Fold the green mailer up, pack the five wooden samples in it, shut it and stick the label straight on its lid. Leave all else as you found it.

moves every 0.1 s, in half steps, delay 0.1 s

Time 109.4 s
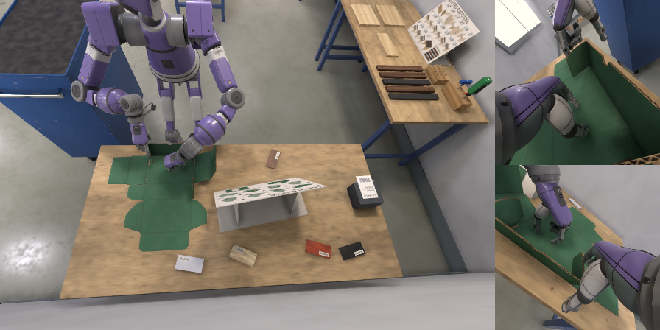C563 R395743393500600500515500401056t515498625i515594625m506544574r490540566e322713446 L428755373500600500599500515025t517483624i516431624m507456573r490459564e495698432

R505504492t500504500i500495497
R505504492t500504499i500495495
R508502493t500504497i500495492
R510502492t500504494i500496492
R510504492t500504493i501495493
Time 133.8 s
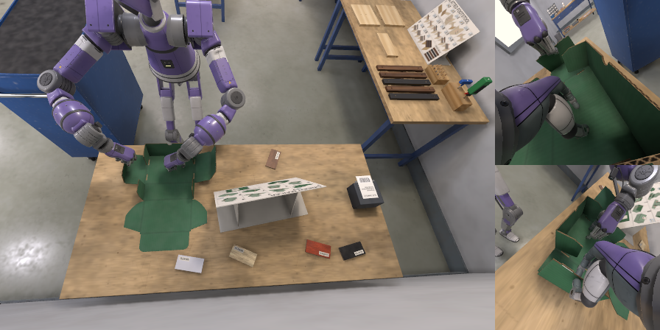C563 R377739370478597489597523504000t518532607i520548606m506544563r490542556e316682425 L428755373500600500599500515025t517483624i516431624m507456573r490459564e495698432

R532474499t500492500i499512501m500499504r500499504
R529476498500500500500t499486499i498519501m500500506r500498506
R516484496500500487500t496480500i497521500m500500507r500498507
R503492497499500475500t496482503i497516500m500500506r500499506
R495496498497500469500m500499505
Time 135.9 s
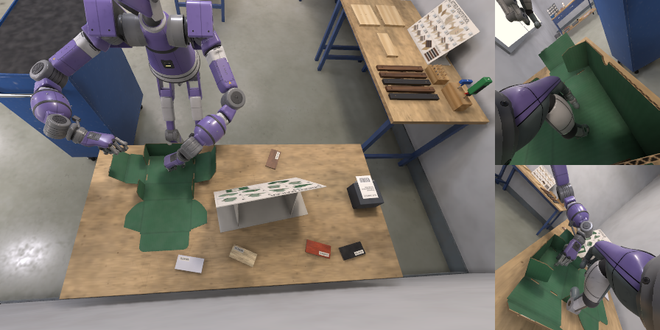C563 R377718370531593482595469504027t516517607i516576608m506543574r490540566e305683438 L428755373500600500599500515025t517483624i516431624m507456573r490459564e495698432

Rt500481517i502523516m498529544r498511539
Rt497474511i504524509m498555544r497547553
Rt498480503i505514502m499552526r497564539
Rt499490499i503505499m500533506r500547515
Rt500496500m500516500r501525499
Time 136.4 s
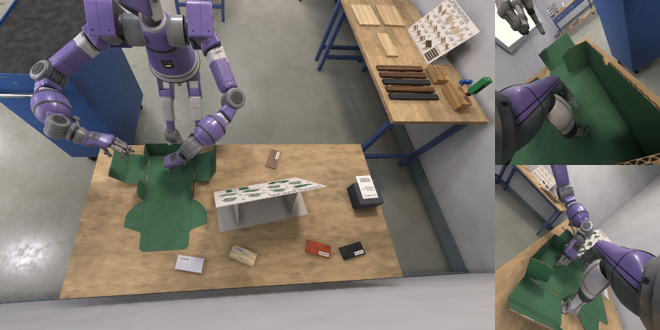C563 R377718370531593482595469504091t515492624i520605624m504591626r487580623e305683438 L428755373500600500599500515025t517483624i516431624m507456573r490459564e495698432

Rr500510498
hold
hold
Rr500501500
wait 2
R503502490501500502500t500511502i500490502m500495500r500495500
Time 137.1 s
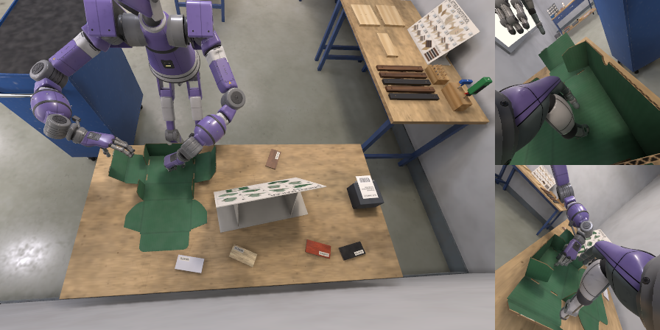C563 R377718370531593482595469504096t515488623i521605624m504606626r487607622e305683438 L428755373500600500599500515025t517483624i516431624m507456573r490459564e495698432

R507502485501500504500
R513504478503498508500t500509501i500492501m500496500r500495500
R518504472503498509500t500505500i500495500m500496500r500496500
R521502465506498511500t500504500i500496500m500496500r500495500
R526502459505498513500t500505500i500496500m500496500r500495500
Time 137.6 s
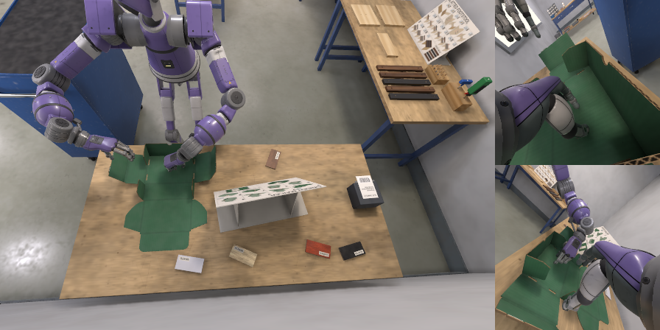C563 R380718365526595484597474505081t515500624i521593625m504600626r487599622e309683433 L428755373500600500599500515025t517483624i516431624m507456573r490459564e495698432

R529504457505498515500t500505500i500496500m500495500r500495500
R527504458505500515500t500505500i500496500m500495500r500495500
R527504456505500515500t500504500i500496500m500495500r500495500
R527504456505498515500t500504500i500496500m500495500r500495500
R529504456505498515500t500504500i501496500m500495500r500495500
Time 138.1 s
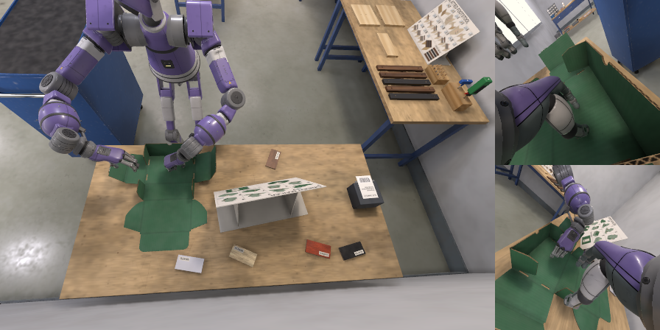C563 R387718355513599490599487505068t515507624i520587625m504592625r488591622e322681420 L428755373500600500599500515025t517483624i516431624m507456573r490459564e495698432

R527506458505498513500t500504500i501496500m500495500r500495500
R523508464502498512500t500504500i500495500m500495500r500495500
R519514470502498512500t500504500i500495500m500495500r500495500
R513522476t500504500i500495500m500495500r500495500
R509528484501500504500t500503500i500495500m500495500r500495500
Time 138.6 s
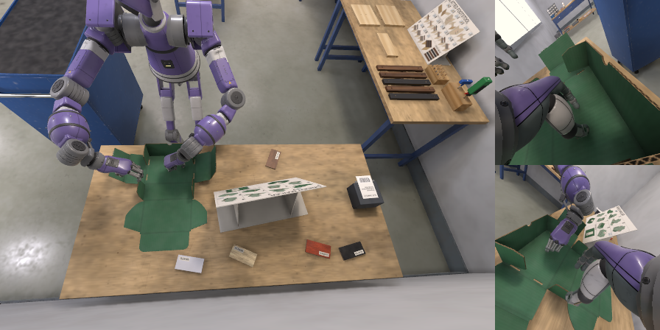C563 R393721346502600494600499507054t515513624i521580626m504584626r488583622e338676410 L428755373500600500599500515025t517483624i516431624m507456573r490459564e495698432

R505534490t500503500i500495500m500495500r500495500
R502538495t500503500i500495500m500495500r500495500
R501538496t500504500i500495500m500495500r500495500
R501538496t500504500i500494500m500495500r500495500
R501534496t500504500i500495500m500495500r500495500
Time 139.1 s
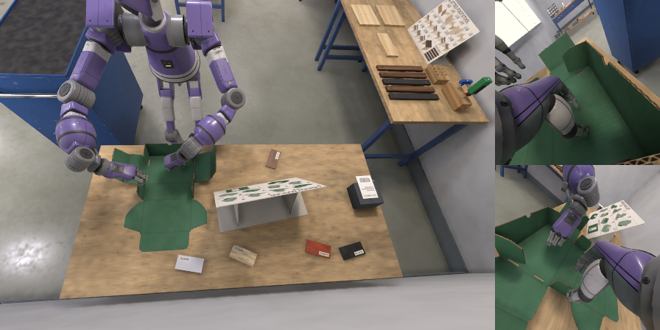C563 R393729344501600495600500507041t515518624i521572626m504576626r488575622e343679409 L428755373500600500599500515025t517483624i516431624m507456573r490459564e495698432

R499532498t500504500i500494500m500495500r500495500e504504501
R499530498t500504500i500494500m500495500r500495500e502502499
R499526496t500504500i500494500m500494500r500495500e506506500
R501526496t500505500i500494500m500494500r500495500e509512501
R501522496t500505500i500494500m500494500r500495500
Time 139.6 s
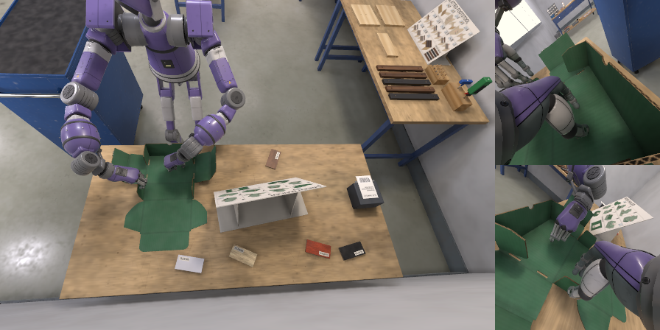C563 R393737344501600494600500507026t515524625i521563626m504568626r488567622e345681410 L428755373500600500599500515025t517483624i516431624m507456573r490459564e495698432

R501526497t500505500i500494500m500494500r500495500
R501524497t500505500i500494500m500494500r500495500
R499522498t499505500i500494500m500494500r500495500
R499518496t499505500i500494500m500494500r500495500
R501514496t500505500m500494500r500495500
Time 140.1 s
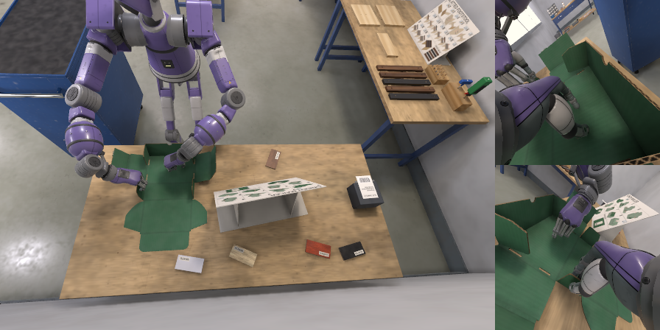C563 R393742345501600495600500507009t515532625i521554626m504558626r488559622e347684410 L428755373500600500599500515025t517483624i516431624m507456573r490459564e495698432

R501510496t500506500m500494500r500495500
Rt500506500m500495500r500494500
Rt501509497i499493497m500498498r500491500
Rt503524489i498483492m500495495
Rt505537479i497475487m500490493r501493497
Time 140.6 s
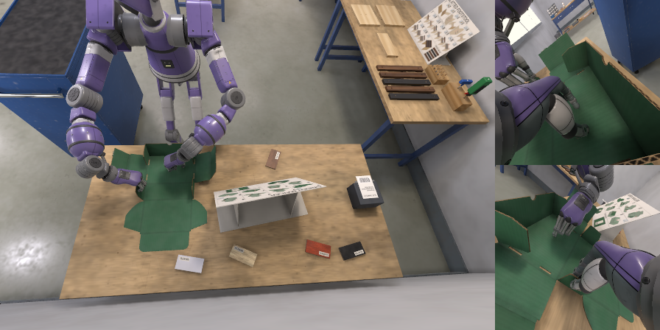C563 R393744344501600494600500507000t515536625i521550626m504552625r487550623e348684410 L428755373500600500599500515025t517483624i516431624m507456573r490459564e495698432

Rt506540476i497474486r502492496
Rt506540476i496473485m501491496
R501500502501500502500r501493496
R499498509
R498498513501500502500
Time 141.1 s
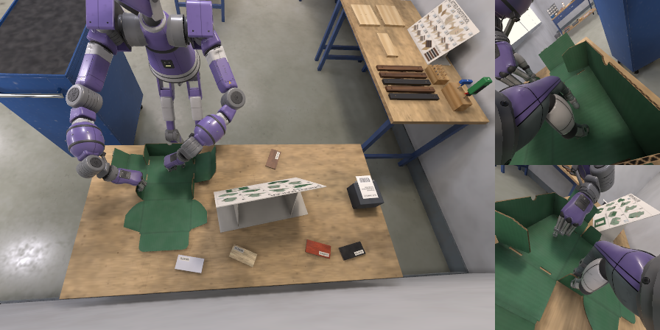C563 R394743345500600494600500508000t515538624i521549625m503550624r487549622e347684410 L428755373500600500599500515025t517483624i516431624m507456573r490459564e495698432

R499498520501500504500
R499500526
R499502528503502503500m501493497r502495498
R501504532503502503500
R501508533503500503500
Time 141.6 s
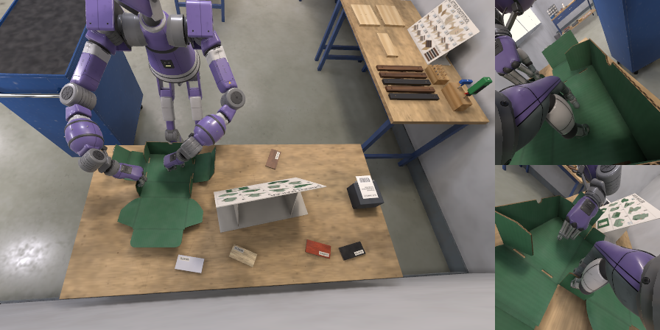C563 R393743351498600493600503507000t515538624i521550625m503549623r488548621e340686413 L428755374500600500599500515025t518483624i516430624m507456573r490459564e495698432

R500514534504500505500
R500520534504500505500t506539477i496471484
R500528534
R497536533506498504500e483508511
R496544531i497473485m501492495
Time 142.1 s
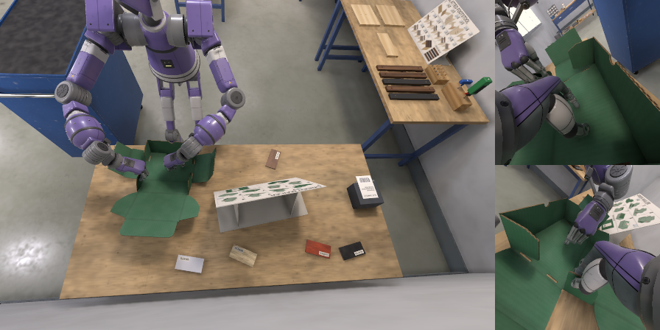C563 R394743357495600491600506507000t515538623i521550626m503549624r488547621e333687416 L428755374500600500599500515025t519482624i516429624m507456573r490459564e495698433

R494550525506500504500
R495554521506500506500
R492552513
R489554506504500505500
R489550498502500506500
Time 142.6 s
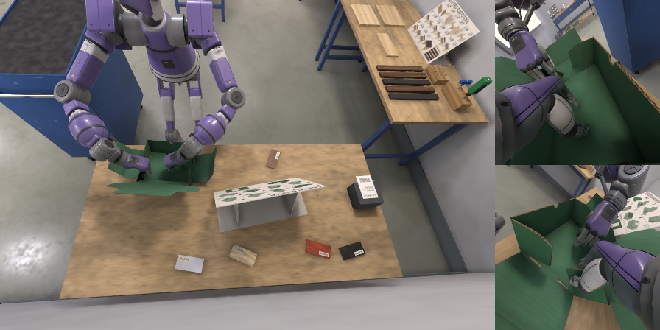C563 R394749364492599493599508507000t520542622i521553627m502548622r489545620e330689418 L428755374500600500599500515024t518481624i516428624m507456573r490459564e495698433

R488544491
R488540490
R488532490t497532480i497467483
hold
hold
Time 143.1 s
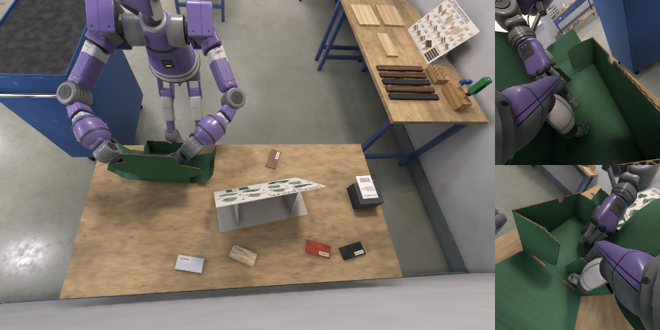C563 R395753364492599493599509508000t525545621i521556627m503548622r489543619e331691419 L428755374499600500599501515024t518480623i515427624m507456573r490459564e495698433

L504522501
L504508501
L504482501
L502452499t498502501e518474496
L499422498t499502500i500499500m500500502r500500502
L500414500500498500500t500502500
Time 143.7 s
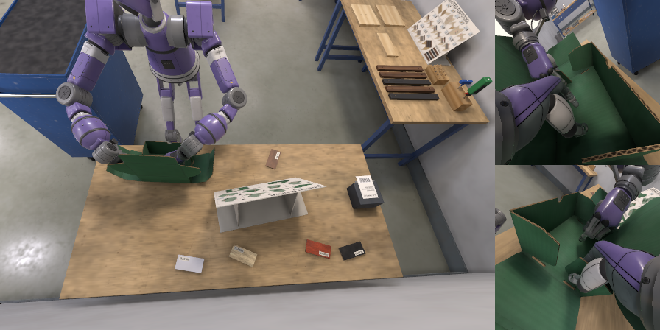C563 R394753363492599493599509507000t525545621i521556627m503547622r489543619e331691419 L428750374500600500599500515025t515480624i515425625m507456573r490459564e497696432

L504426501501492504500t500501500
L508444504502484506500
L511466507502476510500
L514484510500470513500
L517494511501468515500
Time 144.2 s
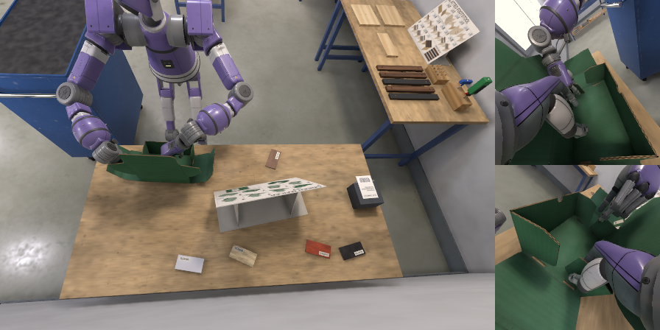C563 R394753363492599492599509507000t525545621i521556627m503547622r489543619e331691419 L430732375496600500596504526027t515482624i515424625m507456574r490459566e504690434

L516496509501468515500
L516496509501466515500
L515496512501466515500
L516498514501466515500e533500539
L515498512500466513500
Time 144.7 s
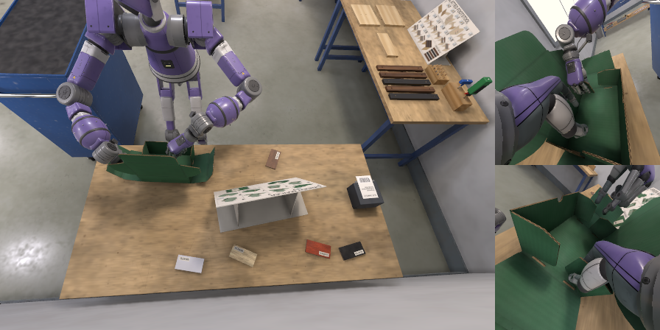C563 R394753363492599492599509507000t525545621i521556627m503547622r489543619e331691419 L434730379483598497582516555027t515482624i515424625m507456574r490459566e514692445

L515496512501466515500
L517496511501466515500
L517496513501466515500
L515496512500466513500
L515496512500466513500
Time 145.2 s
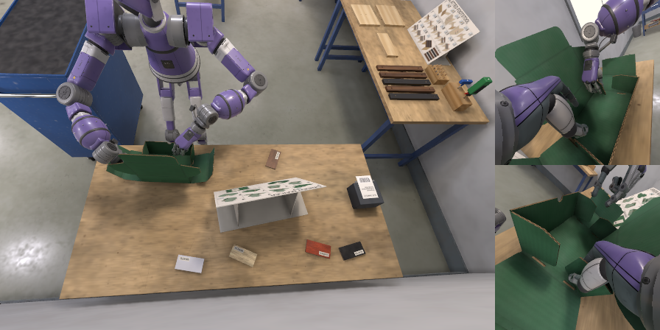C563 R394753363492599492599509507000t525545621i521556627m503547622r489543619e331691419 L438728382472595490558525578027t515482624i515424625m507456574r490459566e521693455

L515496512501466515500
L515498512501466515500
L515498512501466515500
L513496512500466513500
L513500512500468513500
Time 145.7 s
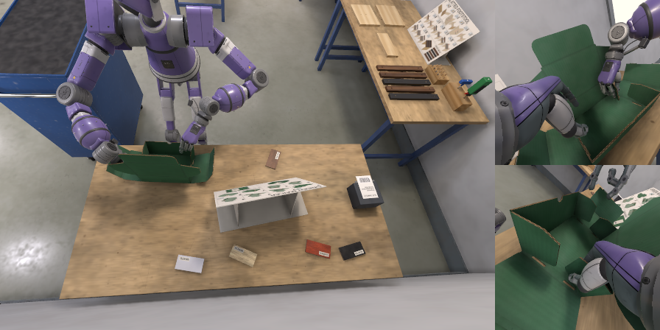C563 R394753363492599492599509507000t525545621i521556627m503547622r489543619e331691419 L442726385464591480526530592027t515482624i515424625m507456574r490459566e523698466

L512508509500474511500
L508518505501480508500
L503522503501488504500
L500522500501494502500
L499516498
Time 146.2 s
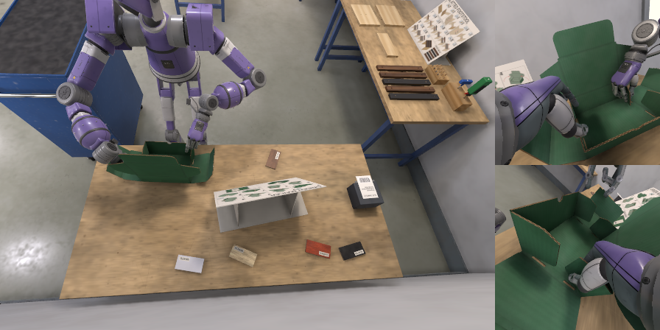C563 R394753363492599492599509507000t525545621i521556627m503547622r489543619e331691419 L445728388462588472503532595027t515482624i515424625m507456574r490459566e521704474

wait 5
L499500498
hold
hold
hold
Lt500502500i500497500
Lt500514502i501483499m499497511r500501505
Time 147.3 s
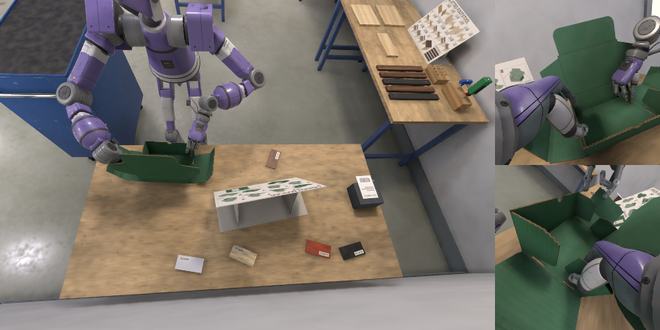C563 R394753363492599492599509507000t525545621i521556627m503547622r489543619e331691419 L445730388462588472502532595027t515482624i515424625m507456574r490459566e520705475

Lt499532497i503466493m497474534r499493527
Lt500543487i505459487m497436537r497454547
Lt499538482i505466485m499422519r499425536
Lt499523485i503479488m500445500r499426510
Lt501510491m501476494
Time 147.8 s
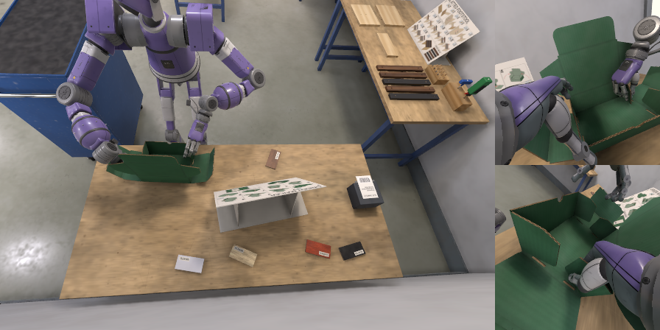C563 R394753363492599492599509507000t525545621i521556627m503547622r489543619e331691419 L445730388462588472502531595096t513529613i520376611m504386614r488402616e520705475

Lm500490496r500483493
Lr500490494
L499504498t500492507i501506505m500504504r500502504
L497512497t500488510i500512510m500512510r500510509
L496522495500498500500i500512510m500512510
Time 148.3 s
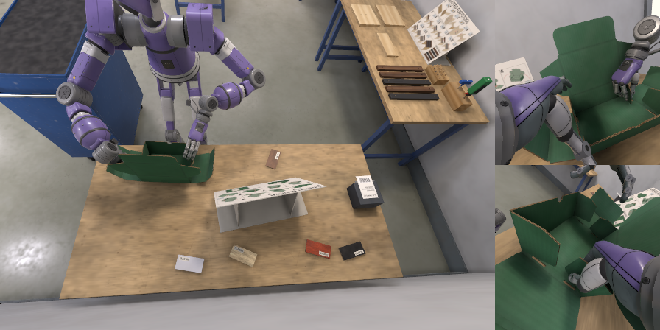C563 R394753363492599492599509507000t525545621i521556627m503547622r489543619e331691419 L445730388462588472502532595096t515532610i521374610m504374612r488374609e520705475

L495530493t500492506i500506505m500505504r500506504
L494530489498498501500t500497503i500502501r500502501
L496524482t500498501i500507503m500504501
L498516477502500499500t500507495i500503501m500503501
L499506473504500499500t500502499
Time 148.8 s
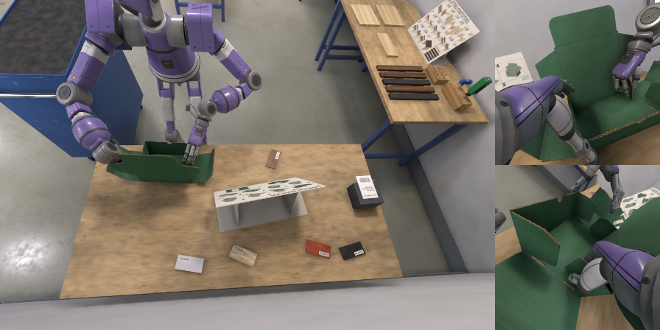C563 R394753363492599492599509507000t525545621i521556627m503547622r489543619e331691419 L444737385462588471501532595096t515522618i521386619m504384619r488383616e517709476

L500502470t500496502i500499500m500499500
L500502470504500501500i500502501m500501500r500505504
L499504473t500495501m500501500
L499504479502500499500t500494501i500505502m500503501r500506504
L501504485504500499500t502501500i500498499m500499501r500497497
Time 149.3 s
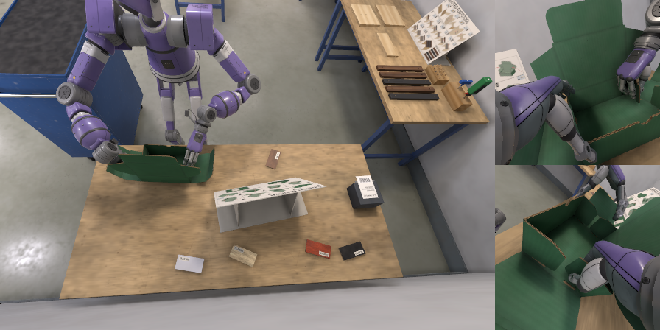C563 R394753363492599492599509507000t525545621i521555627m503547622r489543619e331691419 L444738379462589473501529596096t515521618i521388620m504385619r488387619e515710469

L502506487510498498500
L500508487513498500500t500503500e500488477
L498508490513500502500t498501500e501488478
L501508496513500502500t498500500i500499500
Rt497532480m502495498 L498508501511500500500
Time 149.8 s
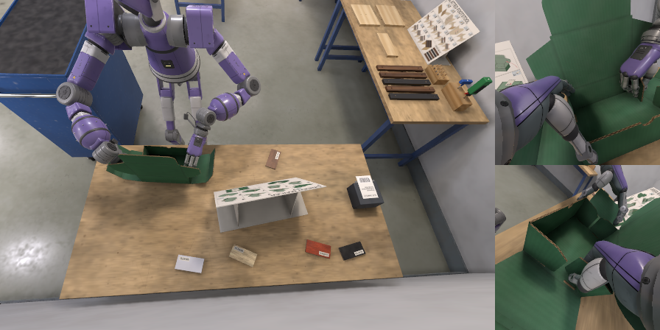C563 R394753363492599492599509507000t525545621i521555627m503547622r489543619e331691419 L444739376462591482500520598096t516523618i521385619m504384620r488384616e514708464

L499506503508500499500t499499499
L499506503508500499500
L501506502508500499500
Rm501493496 Lt499499500
Lt498499500
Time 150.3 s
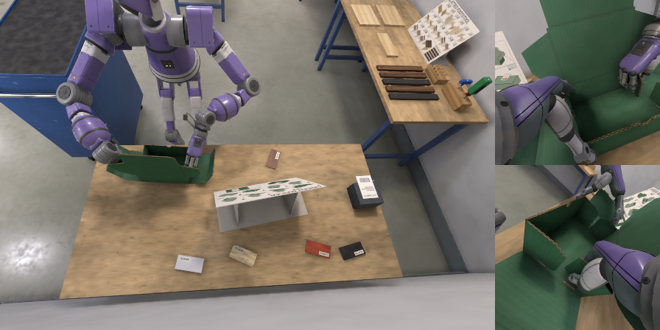C563 R394753363492599492599509507000t525545621i521555627m504548622r489543619e331691419 L444741378462592489500512599096t515522617i521385619m504384620r488383616e514707462

hold
Lm500500499
L499502498502500499500t502500500
L500504500504500501500t499499500
L498504501506500500500t504500500m499500500
L500504500t502499501i500502501r500504503
Lt501495503i500505502m499502501r500506504
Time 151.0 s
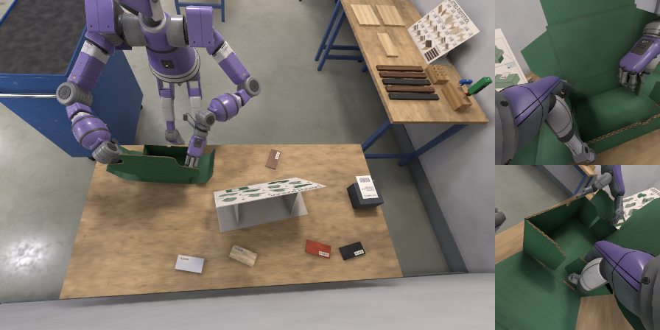C563 R394753363492599492599509507000t525545621i521555627m504548622r489543619e331691419 L444741378463592491500510600096t515521617i521385619m505384619r488383615e514707462

Lt499491504i500507503m499504501
Lt499493503i500504502m499503501
Lr500503502
Lt499500500r501504502
Lt500502500i500499500m499501501
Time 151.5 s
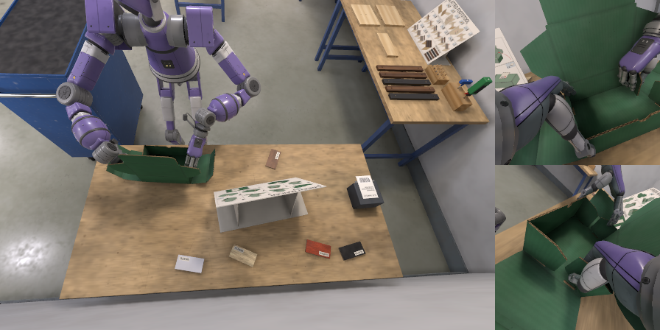C563 R394753363492599492599509507000t525545621i521555627m504548622r489543619e331691419 L444741378463593492501509600096t515515620i521391622m505385620r487388619e514707462

L499504496501502504500t500502499r501504501
L500504494503502509500r501504502
L502506493505502513500t500501500m499502501
L502508495505502513500t500501500
L503508497506502511500
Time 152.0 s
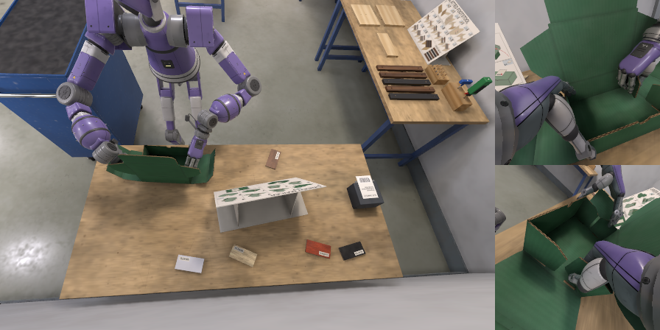C563 R394753363492599492599509507000t525545621i521555627m504548622r489543619e331691419 L444741378457590493502508600096t515518619i521390621m506387621r487391621e515706462

L501508497505500507500
Lm497500501
hold
L501506497504500501500
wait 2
Lt499501500
R492516501t498520490i499480492m500495498
R492510501t499504499i500496499m500499500
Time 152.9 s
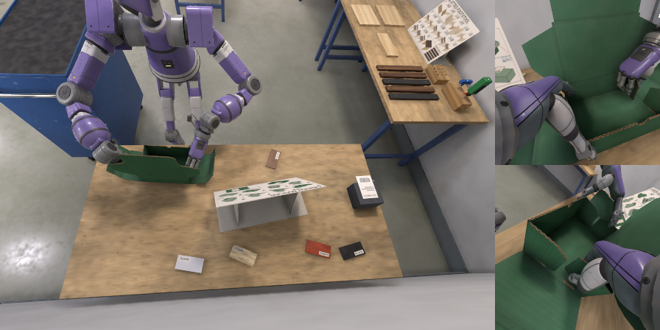C563 R394753363492599492599509507000t525545621i521555627m504548622r489543619e331691419 L444741378453588494502507600096t516519619i521390622m507387622r486391621e515706463

R491502499t500499500i501501500m500501500r500501500 L499508498
R493492498t500498500i503502501m501501500r500502500 Lt500499500
R496480499t499499499i501503500m500502499r500503500
R496470501501504496500t499499499i500504500m500502499r500503500
R491456505500506489500t496492501i500511499m500509501r499511501
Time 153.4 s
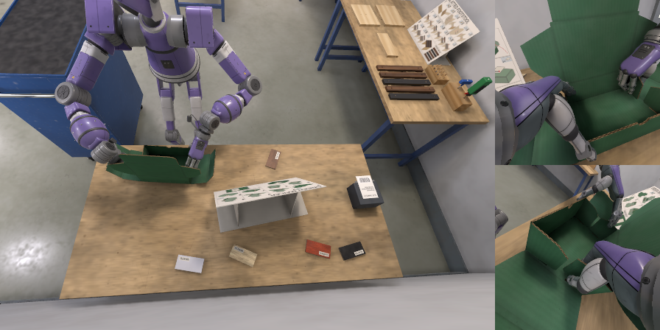C563 R393751363490599493599510507000t526541622i520556627m504551623r489546619e330690419 L444741377453588494502507600096t515519619i521390622m507385621r486390621e515706463

R486438507500508483500t492483502i501518497m500514501r499518501
R480420509499512479500t491478502i501518497m500519502r500527501
R474416511497512475500i501512499m500517502r500517501e441474530 L500506500
R466426512496510476500t497493501r500511501
R449448512494508479500
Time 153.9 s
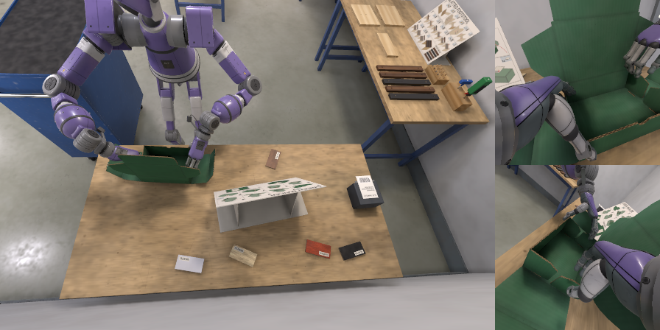C563 R389733365506599492600494499039t517520624i521575625m504571625r488573621e318685425 L444741377453588495502507600096t515519619i521390622m507385621r486390621e515706463

R431472514495506481500t499500500m500501500
R414492514494504483500i500499500
R404504516492502484500
R399510515492502484500
R401510515493502486500
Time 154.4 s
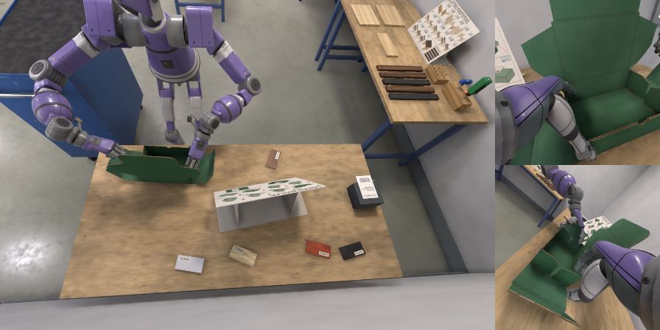C563 R370725369523596484597476494043t515518624i521576625m504576625r488576622e303682440 L444741377453588495502507600096t515519619i521390622m507385621r486390621e515706462

R401508515493502486500e467482550
R407510514493502486500
R416518514493502486500
R432530512494502489500
R462548507495500493500
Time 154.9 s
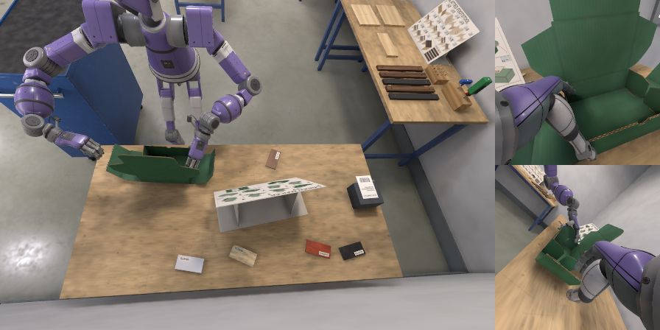C563 R344728373536590476592462495043t515518624i521576625m504576625r488576622e295679453 L444741377453588495502507600096t515519619i521390622m507385621r486390621e515706463

R489564504
R509570501500500500500
R516560498
R517544500
R513524500e504506494
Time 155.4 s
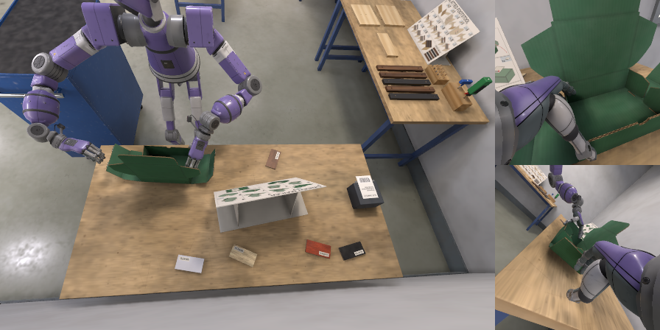C563 R341743374539588474591459495043t515518624i521576625m504576625r488576622e298687453 L444741377453588495502507600096t515519619i521390622m507385621r486390621e515706462

R506512500
hold
hold
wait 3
R500498500
hold
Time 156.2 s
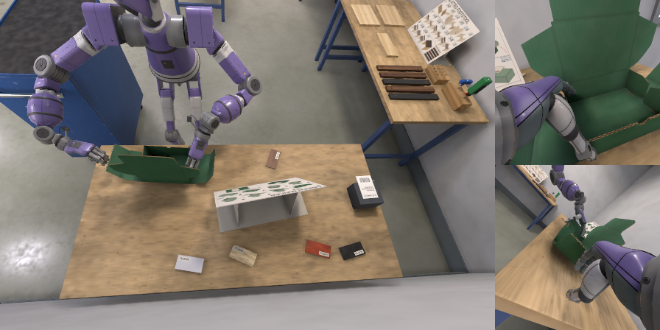C563 R343746374538589474591459495043t515518624i521576625m504576625r488576622e298688453 L444741377453588495502507600096t515519619i521390622m507385621r486390621e515706462

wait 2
R500500500i500501500
Rt500495501i499507501m500493497r500497499
Rt500485502i497518502m501476482r500482490
Rt500476500i495524499m502472466r501468472
Rt500476498i495521497m502480460r502469457
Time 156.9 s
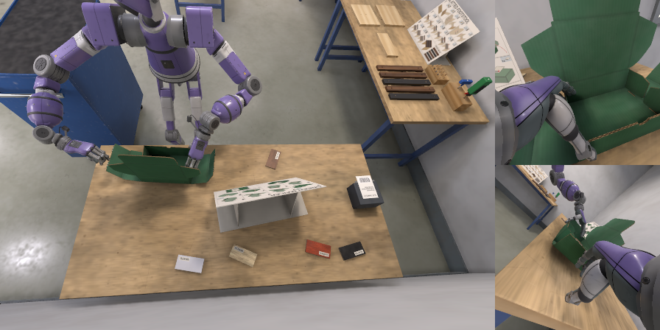C563 R343746374538589474591459495051t515507626i519590627m504558613r488563615e298688453 L444741377453588495502507600096t515519619i521390622m507385621r486390621e515706462

Rm501491470r502484458
Rm500497488
Rm500499494r500500492
Rr500501497
hold
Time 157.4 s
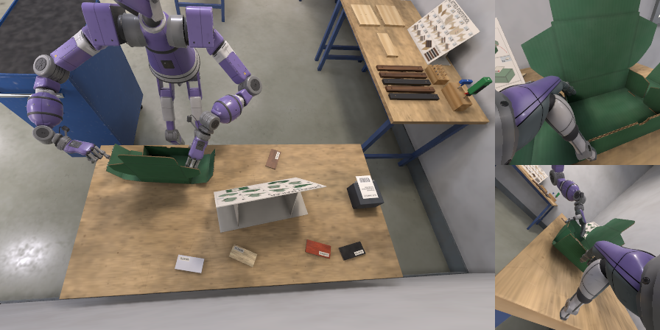C563 R343746374538589474591459495072t515488623i515605624m506544576r490539568e298688453 L444741377453588495502507600096t515519619i521390622m507385621r486390621e515706462

Rm500500499
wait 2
R521496499502498487500t500505501i500494501
R545492496505498473500t500511502i500489502
R566482493507496468500t500516501i500485501
R576470492507494468500t500513500i500487500
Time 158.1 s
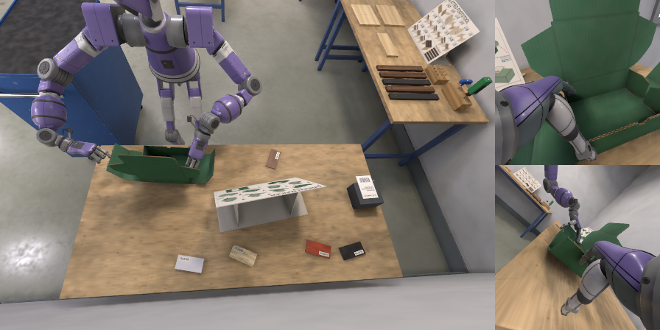C563 R350744374550583476585448495059t515496625i515596625m506544575r490541566e300691451 L444741377453588495502507600096t515519619i521390622m507385621r486390621e515706462

R582470492507494468500t500510500i500489500e541548485
R582476492506494468500t500510500i500488500e548554487
R583486493507492472500t500513500i500488500e551550482
R578490491506492476500t500511500i500488500e554544478
R573494491506492481500t500509500i500495500
